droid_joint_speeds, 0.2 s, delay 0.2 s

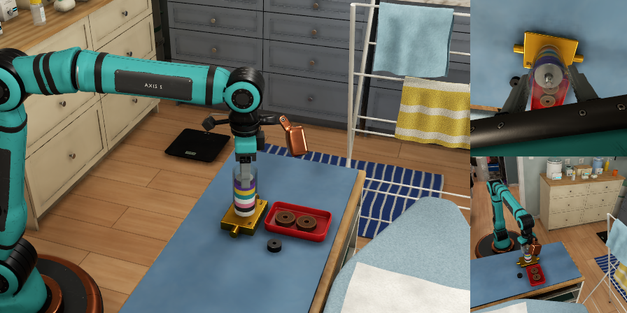R joints 6 8 86 0 85 -9, 741 -68 145, 0 -1 -100, -6 100 -1, 58. Camera 759 -1250 937, -3 85 -53, 100 3 -1

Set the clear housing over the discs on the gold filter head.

[0.00, 0.01, 0.00, 0.00, 0.00, -0.05, 0.29]
